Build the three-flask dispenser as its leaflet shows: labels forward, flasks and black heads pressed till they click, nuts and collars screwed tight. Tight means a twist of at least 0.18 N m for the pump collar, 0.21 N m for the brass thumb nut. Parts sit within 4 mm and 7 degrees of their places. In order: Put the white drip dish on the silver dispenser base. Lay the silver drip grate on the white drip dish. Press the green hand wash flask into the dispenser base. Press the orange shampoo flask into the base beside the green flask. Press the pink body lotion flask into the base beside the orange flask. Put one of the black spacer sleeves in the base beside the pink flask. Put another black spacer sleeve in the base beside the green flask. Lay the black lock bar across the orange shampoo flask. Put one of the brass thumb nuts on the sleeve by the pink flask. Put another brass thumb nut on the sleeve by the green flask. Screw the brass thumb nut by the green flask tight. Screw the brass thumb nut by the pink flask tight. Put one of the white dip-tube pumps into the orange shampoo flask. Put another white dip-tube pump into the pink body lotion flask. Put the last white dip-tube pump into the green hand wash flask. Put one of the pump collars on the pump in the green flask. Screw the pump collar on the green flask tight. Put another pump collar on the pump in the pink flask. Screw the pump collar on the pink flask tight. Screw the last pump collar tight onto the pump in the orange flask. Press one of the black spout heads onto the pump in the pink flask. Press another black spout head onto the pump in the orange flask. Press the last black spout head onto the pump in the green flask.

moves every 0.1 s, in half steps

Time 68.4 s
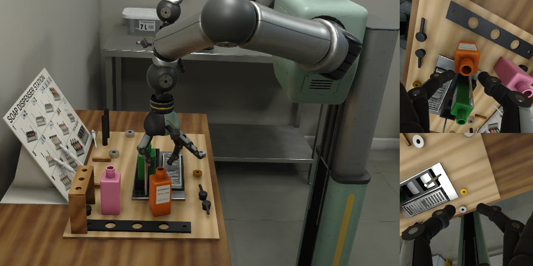C526 R477630612499600500529501596031t500474645i523602630m500523646r477603629e511534674 L483652512501600501408502461035t500527645i523397629m500475647r477398629e515544455

L504538501
L504534501t500498500m500502500
L502524500500500500500t500495500m500506500
L502512500t500491500m500509500
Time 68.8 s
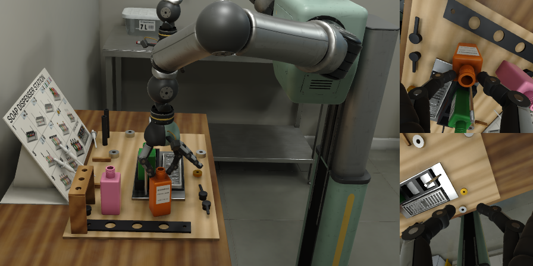C526 R477630612499600500528501596031t500474645i523602630m500523646r477603629e511534674 L483659513501600501408501460029t500524645i523397629m500478647r477398629e513549455

L502504500t500495500m500505500
Lt500495500m500506500
L502500500t500495498m500508497r500500501
Lt500486495i500503503m500521491r500503503
Lt500480491i500506505m500531484r500506505
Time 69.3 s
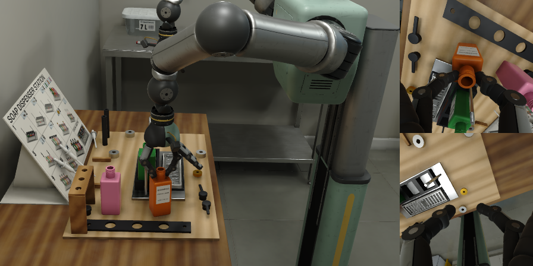C526 R477630612499600500528501596031t500474645i523602630m500523646r477603629e511534674 L483659513501600501408501460019t500520645i523398630m500483646r477398630e513549456

Lt500479491i500508506m500531484r500506505
Lt500479491i500506505m500531484r500506505
Lt500481492i500506505m500527486r500506505
L502498498t500487495i500507505m500519492r500507505
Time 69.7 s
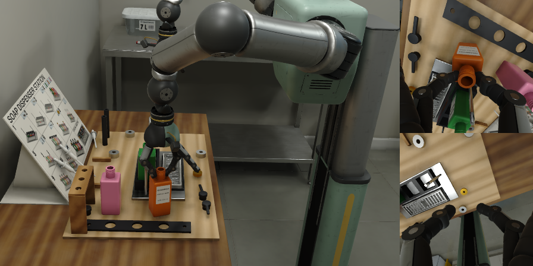C526 R477630612499600500528501596031t500474645i523602630m500523646r477603629e511534674 L483659513501600501408501460017t500519644i523406636m500484646r477405636e513549456

Lr500507505
Lr500507504
Li500504502r500506503
hold
